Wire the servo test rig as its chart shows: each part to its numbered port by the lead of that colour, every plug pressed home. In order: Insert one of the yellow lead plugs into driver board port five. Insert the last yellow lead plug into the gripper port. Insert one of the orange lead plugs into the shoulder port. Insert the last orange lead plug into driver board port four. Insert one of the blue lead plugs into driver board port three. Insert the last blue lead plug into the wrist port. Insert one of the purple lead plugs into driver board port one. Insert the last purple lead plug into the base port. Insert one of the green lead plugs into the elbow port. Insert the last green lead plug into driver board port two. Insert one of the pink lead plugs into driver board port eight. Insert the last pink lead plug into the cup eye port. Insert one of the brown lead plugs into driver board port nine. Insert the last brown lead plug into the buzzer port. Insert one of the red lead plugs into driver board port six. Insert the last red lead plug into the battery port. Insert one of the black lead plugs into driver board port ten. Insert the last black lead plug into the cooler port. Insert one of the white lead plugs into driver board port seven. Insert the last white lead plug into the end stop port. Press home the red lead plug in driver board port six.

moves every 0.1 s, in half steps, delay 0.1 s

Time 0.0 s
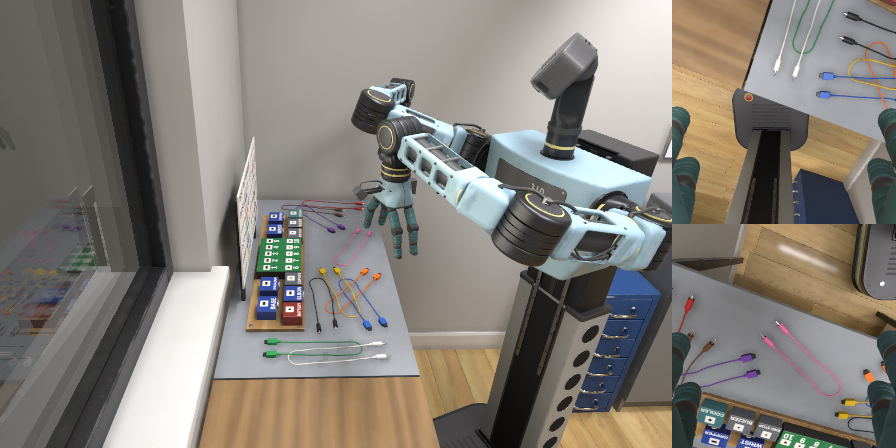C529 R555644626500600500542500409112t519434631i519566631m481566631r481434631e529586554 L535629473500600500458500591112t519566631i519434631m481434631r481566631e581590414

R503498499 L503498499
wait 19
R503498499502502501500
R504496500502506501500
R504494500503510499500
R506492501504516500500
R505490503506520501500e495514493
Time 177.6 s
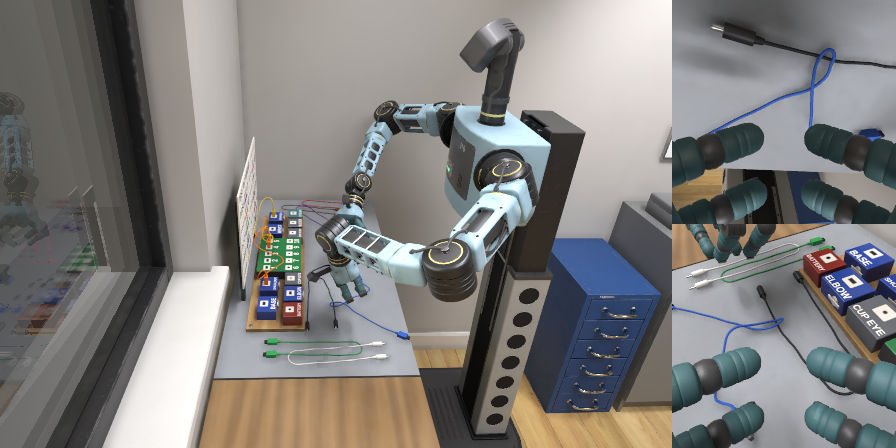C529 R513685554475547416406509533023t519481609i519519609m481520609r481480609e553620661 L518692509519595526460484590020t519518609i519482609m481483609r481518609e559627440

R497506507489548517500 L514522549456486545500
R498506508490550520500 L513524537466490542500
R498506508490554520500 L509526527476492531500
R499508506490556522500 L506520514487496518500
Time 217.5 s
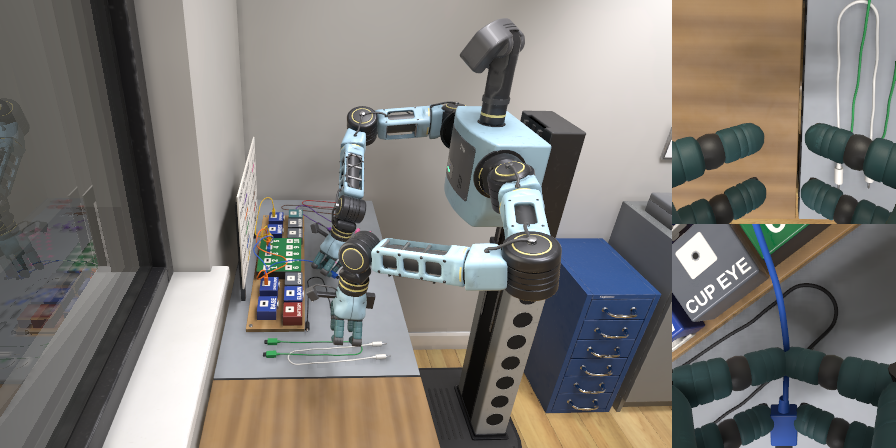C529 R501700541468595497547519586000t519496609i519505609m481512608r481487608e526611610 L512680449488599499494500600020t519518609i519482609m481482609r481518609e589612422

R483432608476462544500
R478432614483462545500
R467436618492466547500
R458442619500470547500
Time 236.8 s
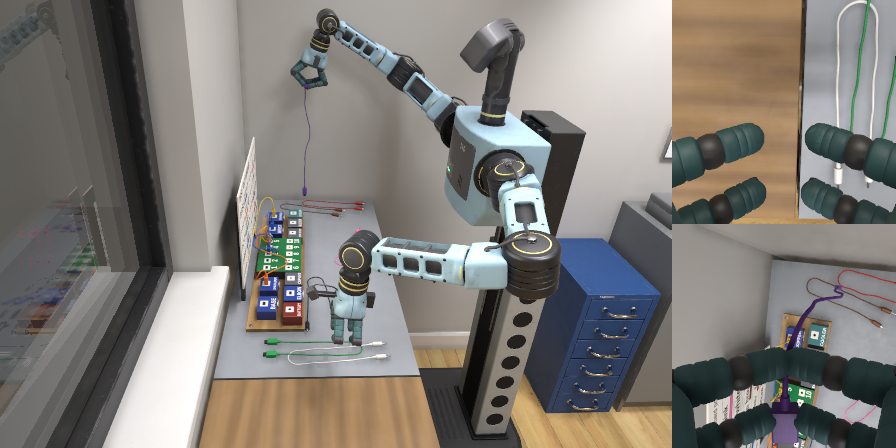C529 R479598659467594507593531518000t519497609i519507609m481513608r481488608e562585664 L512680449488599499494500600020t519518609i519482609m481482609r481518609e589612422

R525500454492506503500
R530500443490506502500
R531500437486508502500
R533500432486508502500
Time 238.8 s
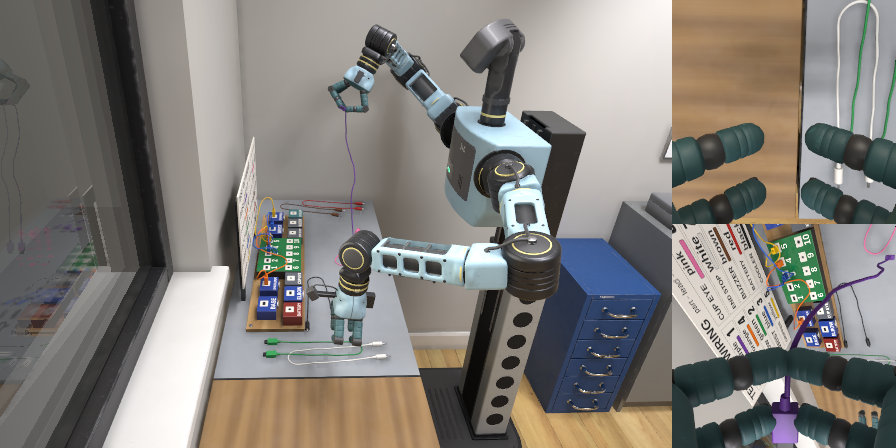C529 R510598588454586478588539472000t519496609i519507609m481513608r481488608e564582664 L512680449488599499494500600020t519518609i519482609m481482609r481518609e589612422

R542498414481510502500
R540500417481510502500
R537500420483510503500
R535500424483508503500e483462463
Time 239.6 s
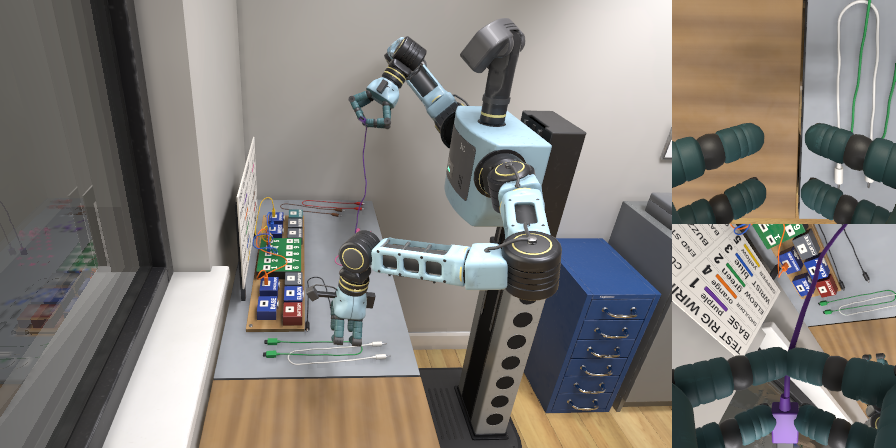C529 R522598559447579468581536454000t519496609i519507609m481513608r481488608e557569652 L512680449488599499494500600020t519518609i519482609m481482609r481518609e589612422

R517510470493504501500
R509520486
R504534500
R501548503
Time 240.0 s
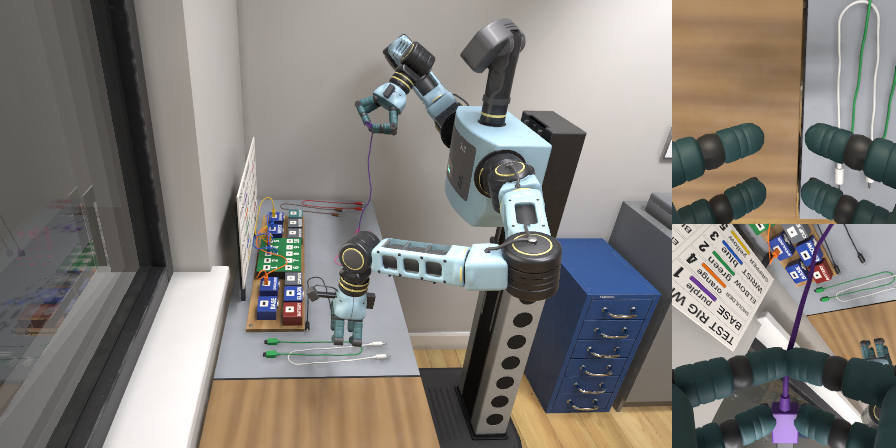C529 R525600552446577466580534450000t519496609i519507609m481513608r481488608e555566647 L512680448488599499494500600020t519518609i519482609m481482609r481518609e589612422

R498564504
R490578502
R469596500500498500500e475530501
R448608497499494502500e467542499
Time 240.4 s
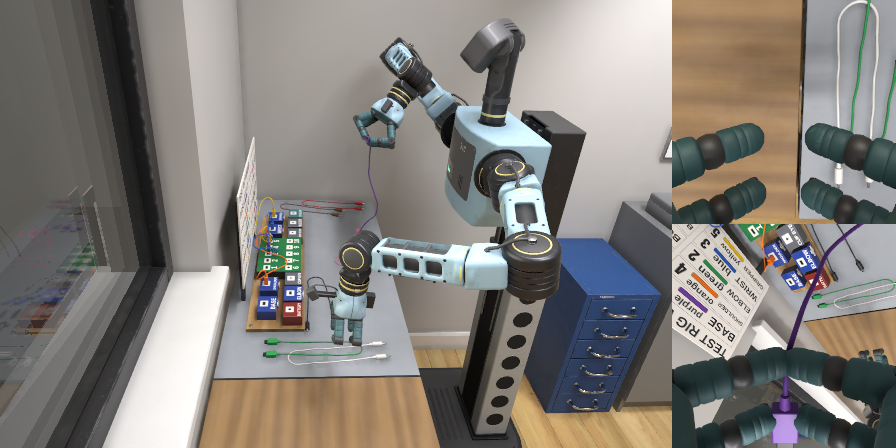C529 R524610552446577466580534450000t519496609i519507609m481513608r481488608e553569647 L512680449488599499494500600020t519518609i519482609m481482609r481518609e589612422

R436600498496474505500e476562522
R435582497493452510500e489576541
R440562500490440515500
R447548499489440519500
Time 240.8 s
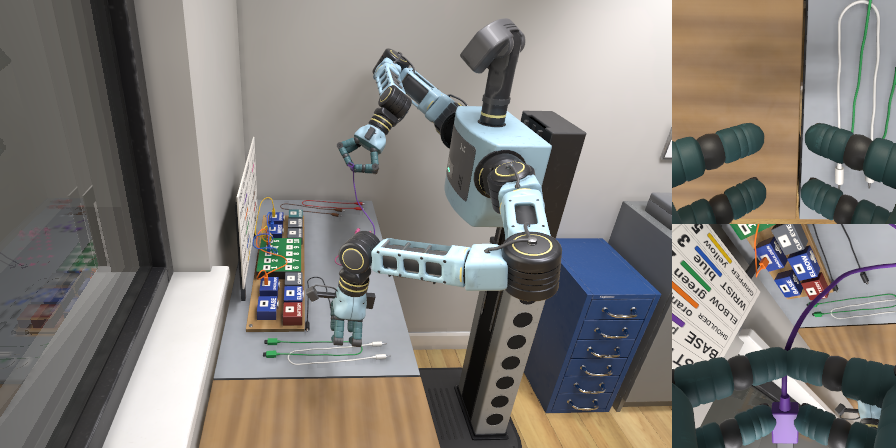C529 R514628550450575457585535461000t519496609i519507609m481513608r481488608e548579650 L512680448488599499494500600020t519518609i519482609m481482609r481518609e589612422

R453538500487444523500
R455534496485448526500
R455530496486452529500
R457528497486456533500
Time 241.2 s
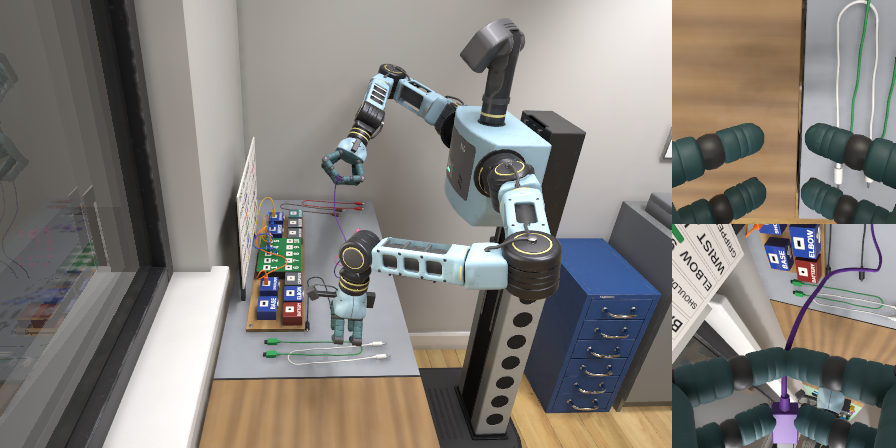C529 R505636549461566436589543490000t519497609i519507609m481513607r481488608e549591657 L512680449488599499494500600020t519518609i519482609m481482609r481518609e589612422

R459524498487462536500e496528503
R462522497486468538500
R462520497487474540500
R463520498488476543500
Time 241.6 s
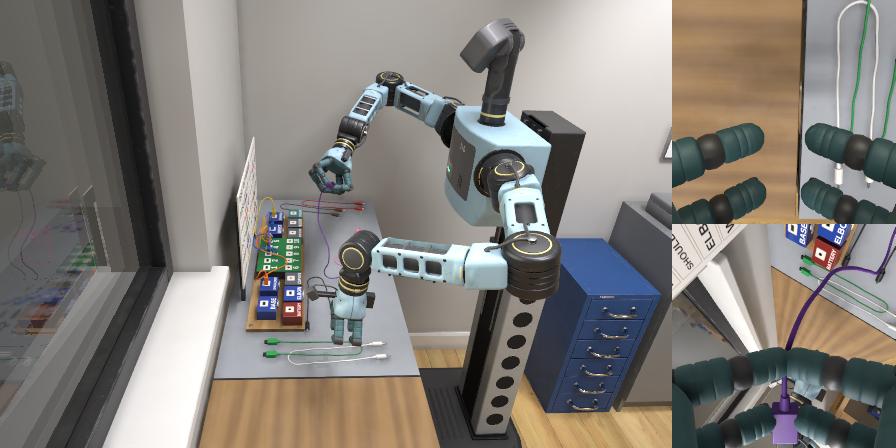C529 R498641547467553422579561507000t519497609i519507609m481513607r481488608e549596658 L512680449488599499494500600020t519518609i519482609m481482609r481518609e589612422

R462520500490482548500
R462520500491486551500
R462520501490492557500
R462522501490496562500e486524487 Le497504501
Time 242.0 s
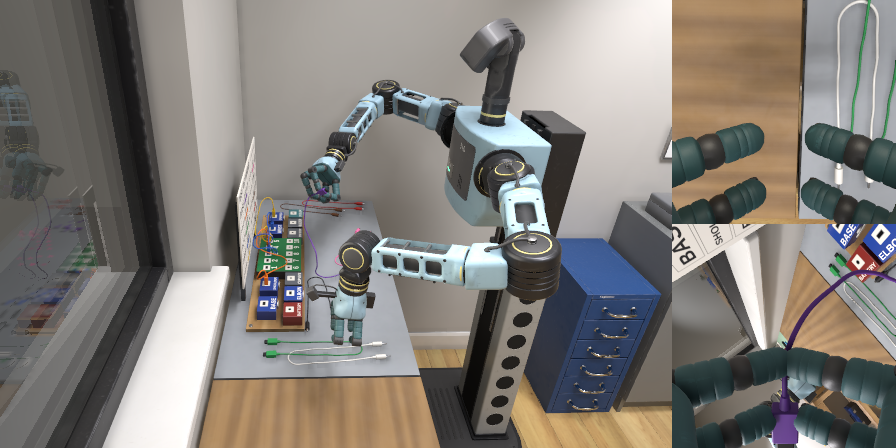C529 R490645546464536414554583512000t519497609i519507609m481513607r481488608e547607658 L512680449488599499494500600020t519518609i519482609m481482609r481518609e589612422

R465518503494502559500e480504481
R472514502495506551500e482502482
R478512505500510542500e486512484
R479512506500514540500e486514484
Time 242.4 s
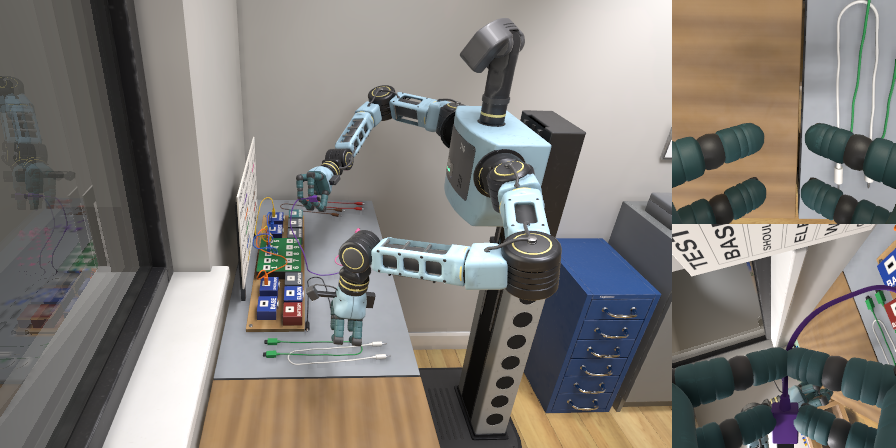C529 R484647546455520413526596509000t519497609i519507609m481513607r481488608e545607656 L512680449488599499494500600020t519518609i519482609m481482609r481518609e589612422

R479514506502518546500e483516481
R475516506506524552500e477518473
R472520507510530558500e473526465
R472522507514536558500
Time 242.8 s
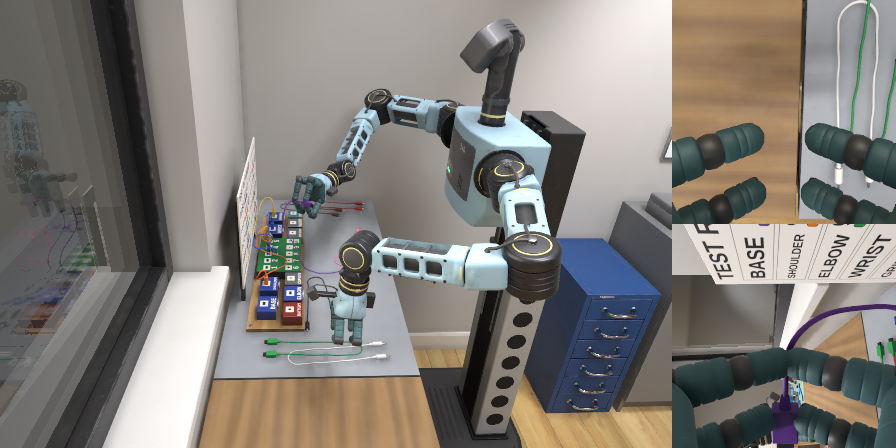C529 R480649547443507418500600508000t519497609i519507609m481513607r481488608e542610652 L512680449488599499494500600020t519518609i519482609m481482609r481518609e589612422

R474524507519542558500
R474526507525546554500
R475528506531546551500
R476530504535548546500
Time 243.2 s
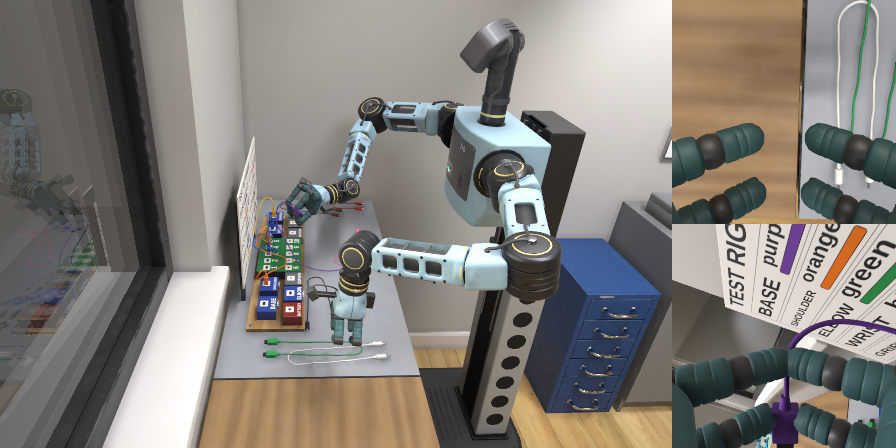C529 R474653548426491434469592523000t519497609i519507609m481513607r481488608e538616645 L512680449488599499494500600020t519518609i519482609m481482609r481518609e589612422

R477532502543548541500
R477536502546548533500e477532433
R476538499552546525500
R474540499555544520500
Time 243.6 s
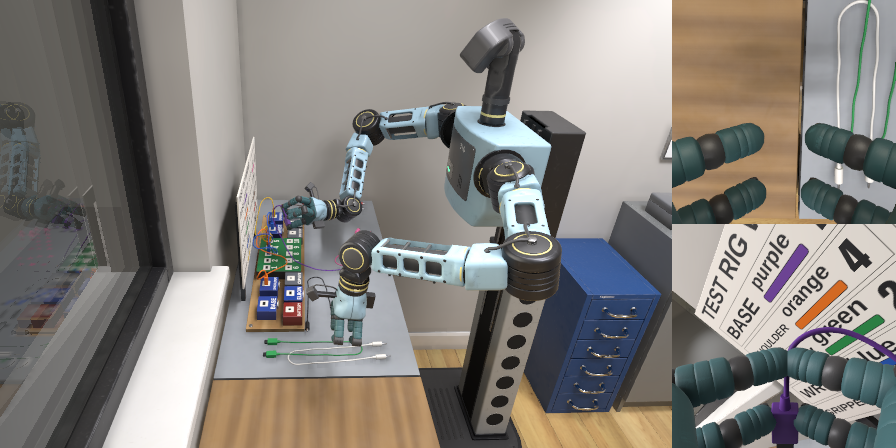C529 R469659549413484454458572555000t519497609i519507609m481513607r481488608e533623635 L512680449488599499494500600020t519518609i519482609m481482609r481518609e589612422

R473544496560542514500
R473544496559538506500
R484532497542526500500
R492514498521514499500
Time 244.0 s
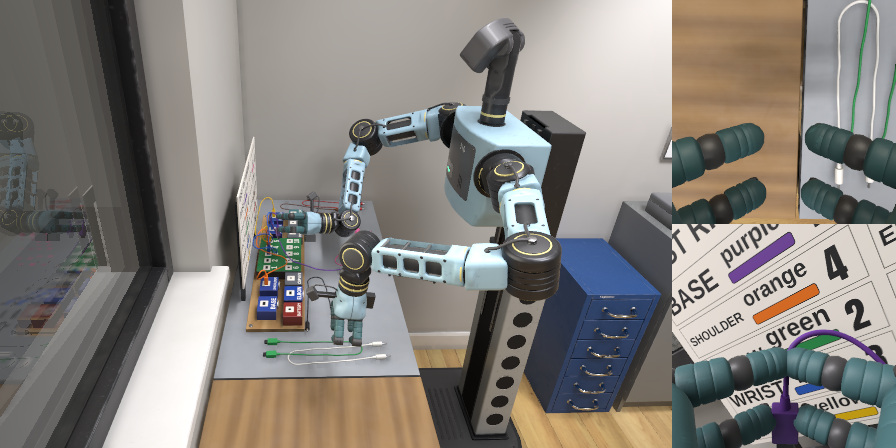C529 R463667549405487473470543585000t519497609i519507608m481513607r481488608e531627623 L512680449488599499494500600020t519518609i519482609m481482609r481518609e589612422

hold
R502498501
hold
hold
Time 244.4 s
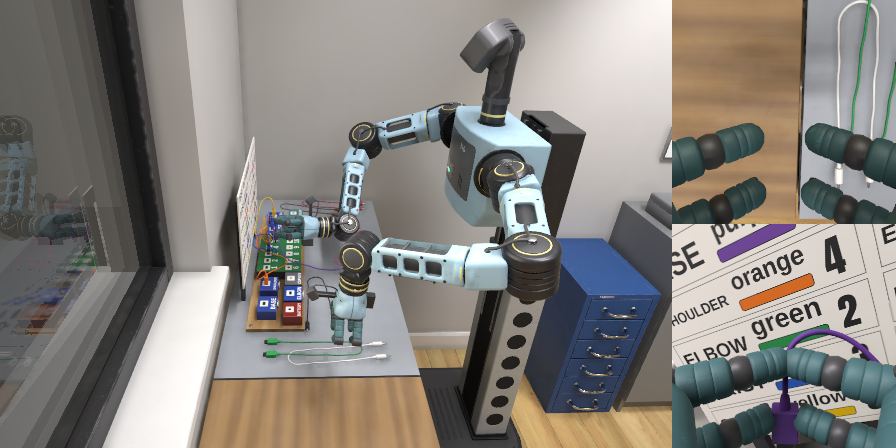C529 R462669549403490478476535590000t519497609i519507608m481513607r481488608e531628620 L512680449488599499494500600020t519518609i519482609m481482609r481518609e589612422

hold
hold
R503498504
hold
hold
R501498503
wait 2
R489518499521510497500
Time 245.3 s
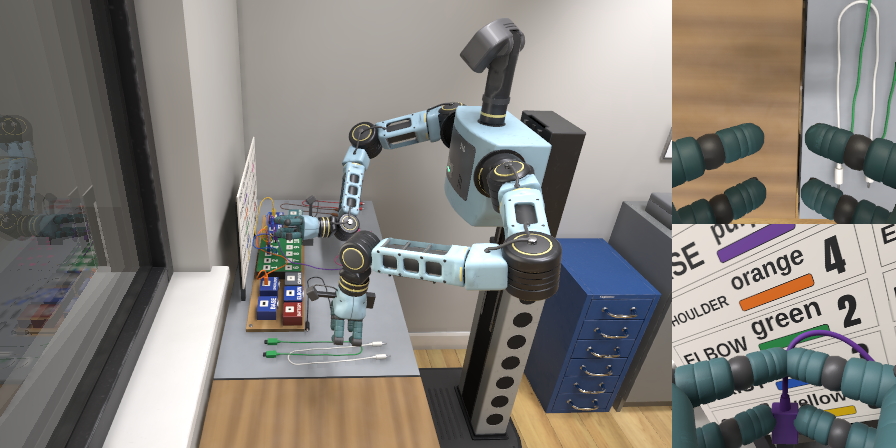C529 R462669549403490478476535590000t519497609i519507608m481513607r481488608e531628621 L512680449488599499494500600020t519518609i519482609m481482609r481518609e589612422

R478542496544522492500
R470568492557528488500
R470582494556526485500
R475582497538516490500
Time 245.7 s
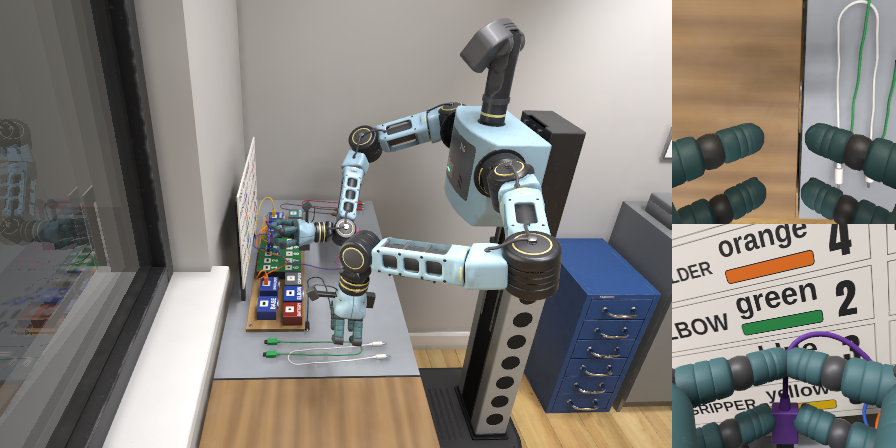C529 R458678548401499488488512599000t519497609i519507608m481513607r481488608e531632611 L512680449488599499494500600020t519518609i519482609m481482609r481518609e589612422

R484574501519508494500
R494548504
hold
R501506503
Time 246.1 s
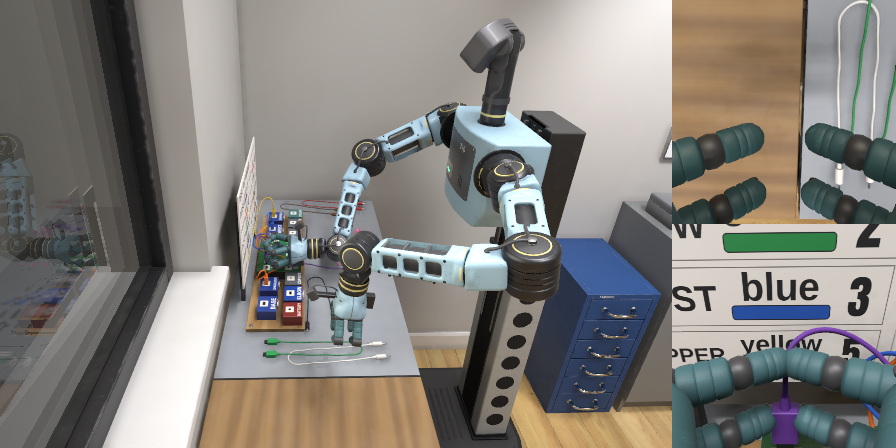C529 R454689548400503494494500600000t519497609i519507608m481513607r481488608e533637605 L512680449488599499494500600020t519518609i519482609m481482609r481518609e589612422

hold
hold
hold
R502502501503498499500
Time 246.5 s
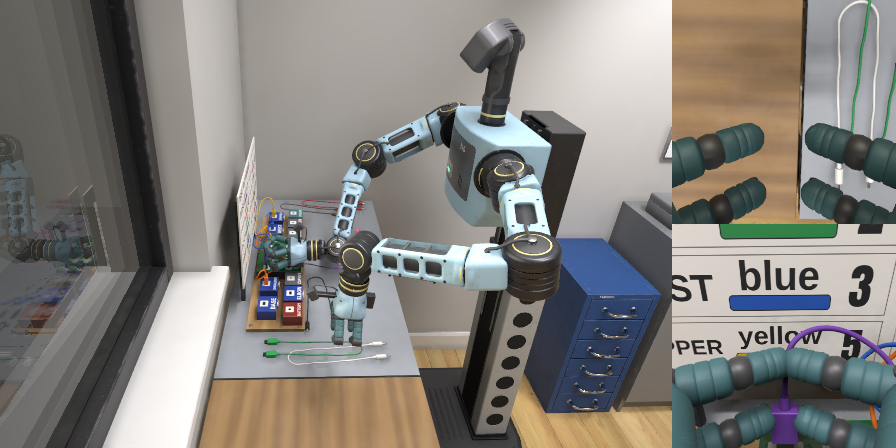C529 R454690548400504494494500600000t519497609i519507608m481513607r481488608e533638604 L512680448488599499494500600020t519518609i519482609m481482609r481518609e589612422

R502508501
R500512500503498499500
R502512501
R504512502
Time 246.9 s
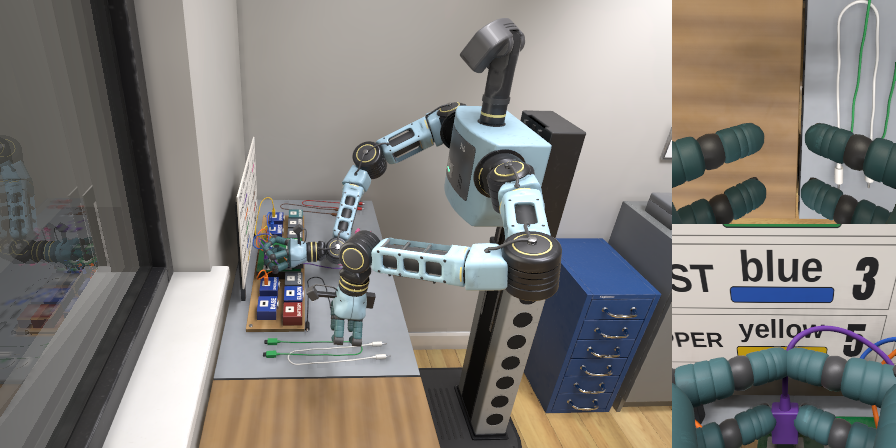C529 R454692548400504493493499600000t519497609i519507608m481513607r481488608e533638604 L512680449488599499494500600020t519518609i519482609m481482609r481518609e589612422

R503510504
R503508504
hold
hold
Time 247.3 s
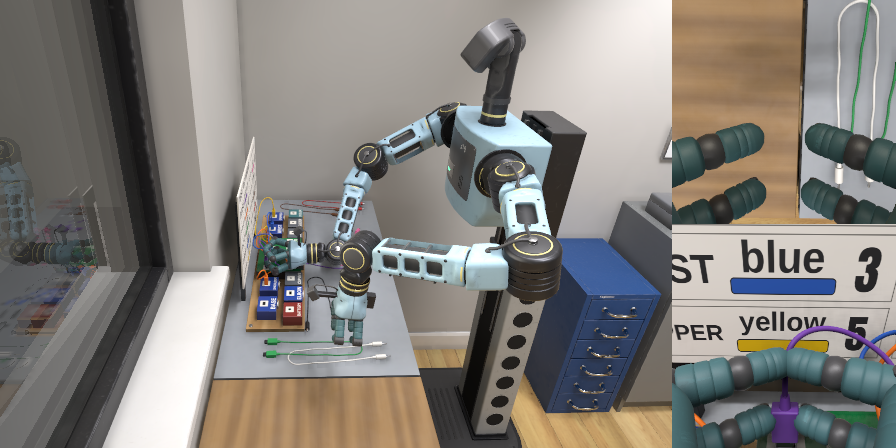C529 R454693548400504493493498600000t519497609i519507608m481513607r481488608e534639603 L512680449488599499494500600020t519518609i519482609m481482609r481518609e589612422

hold
R504508502
R505512503
R505516503
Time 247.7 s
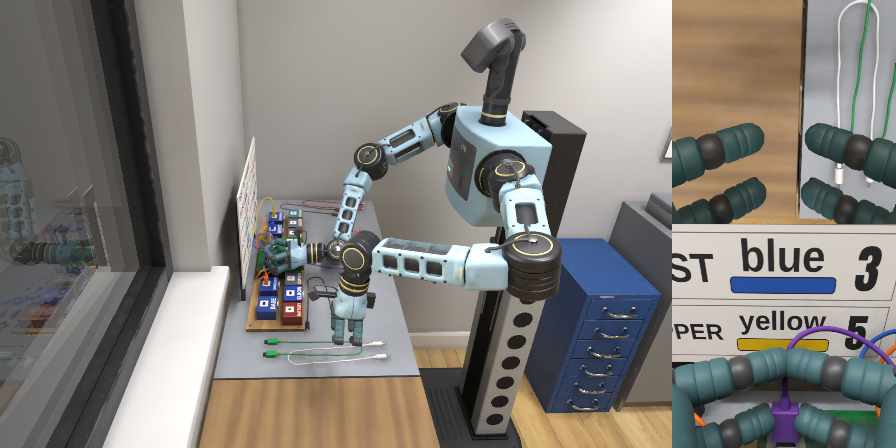C529 R454693548400504493493498600000t519497609i519507608m481513607r481488608e534639603 L512680449488599499494500600020t519518609i519482609m481482609r481518609e589612422

R505520503
R503520504m500483486
R501516503
hold
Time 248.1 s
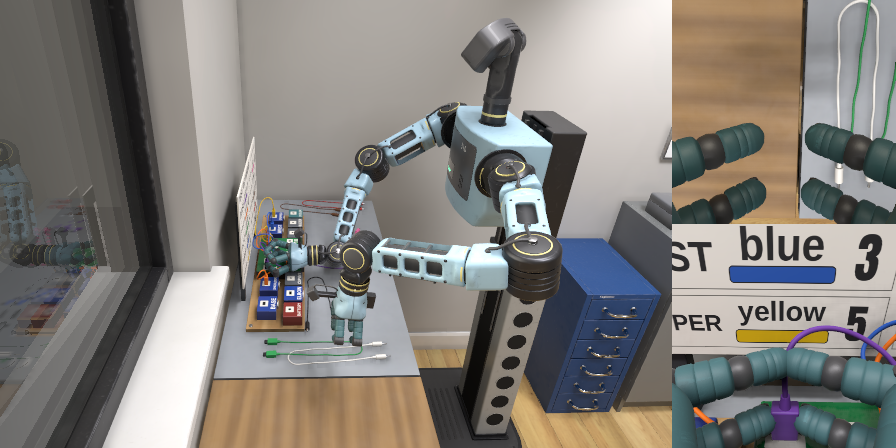C529 R455695548400504493493498600000t519497609i519507608m481513607r481488608e535640602 L512680449488599499494500600020t519518609i519482609m481482609r481518609e589612423

hold
hold
R502510501i500482483 Lt500501500i500498500m500498500r500502500
R504504502t500506492i500488488m500487490r500513490
R504500502t500495498i500500497m500497498r500503497 Li500499500m500499500
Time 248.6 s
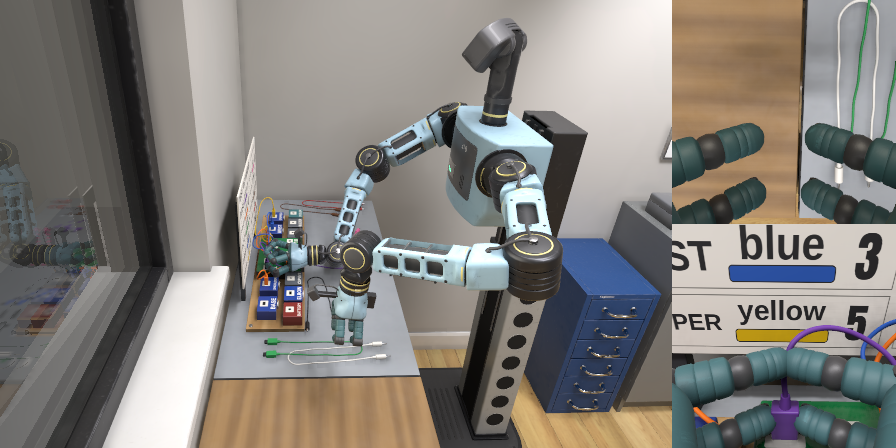C529 R455695548400505493493499600000t519497609i519507608m481513607r481488608e535640602 L512680449488599499494500600021t519519610i519481609m481481609r481519609e589612423

R505496503t500487500i500510500m500504501r500495501e496492500
R516492503t500488501i500512501m500505501r500494501
R531486504t500490501i500510502m500505501r500494501
R554480504t500495501m500503501r500497501
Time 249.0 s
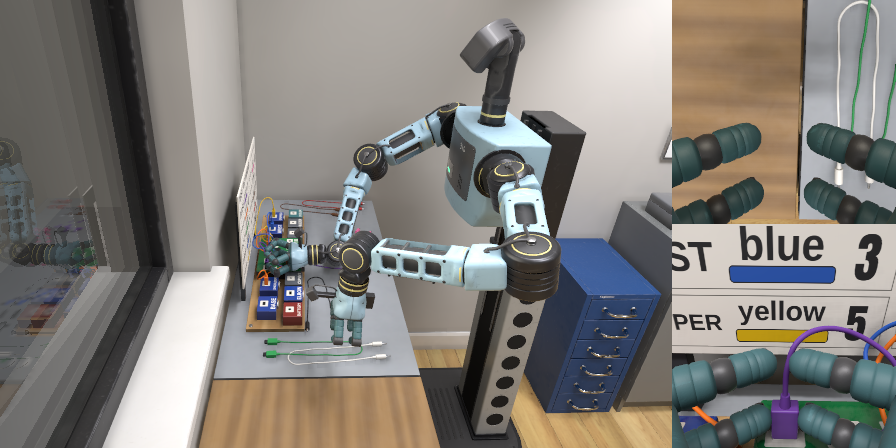C529 R455694548400505492492499600011t519486608i519513608m481516608r481484608e534639603 L511680449488599499494500600023t519519610i519481609m481481609r481520609e589612422

R573476506m500501501
R588472507r500501500
R595472511498498499500m500499500r500501500 L501500507502500501500
R589466519495488491500 L502504532509500500500
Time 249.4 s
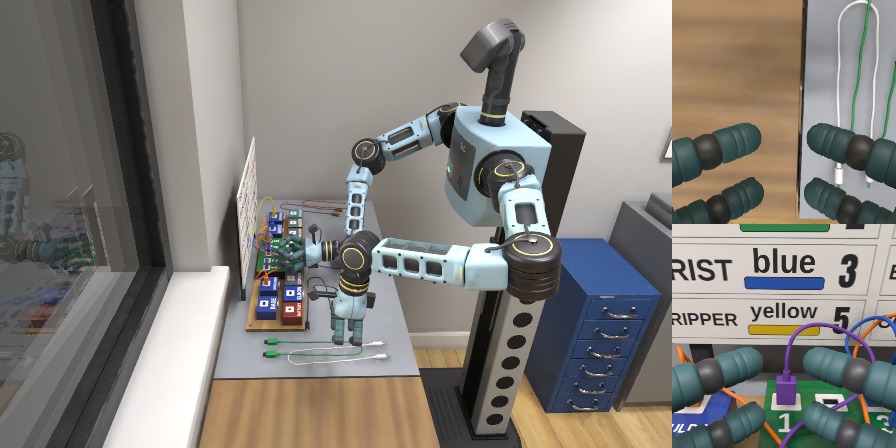C529 R467691549400505492492499600020t519482609i519518609m481519609r481481609e533637609 L512680449488599499494500600023t519519610i519481609m481481609r481520609e589612422

R575462528491476482500 L504506564521500497500
R556464536485462471500 L507512601538500494500
R538472541482454460500e516424632 L508514626552500490500e468512507
R526478542481452457500e535430639 L508518639556500485500e458516513
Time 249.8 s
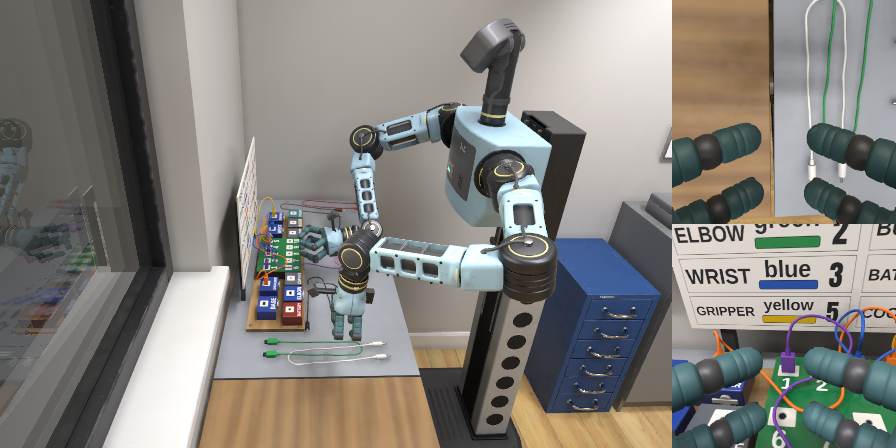C529 R481685552403515479480504598020t519482609i519518609m481518609r481482609e531629623 L512681458490599510494489599023t519519610i519481609m481481609r481520609e587613423

R520480541482452455500e554442635 L506518643554500480500
R517482542483456458500e561450616 L507520646546502474500
R517484544483458461500 L509522647535504468500
R518486546485462462500 L511524647521508466500
